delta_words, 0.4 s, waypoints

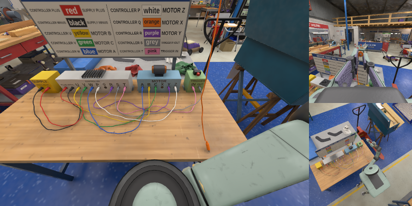R 193 -239 351, -29 -5 95, 96 0 29, 11. Base. Head 0 46. Camera 478, 0 72 69, 100 0 0

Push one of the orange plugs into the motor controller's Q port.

R left 34 up 18 away 22 tipaway 3 ccw 6 tipleft 1 close 11 B500500500 E501500
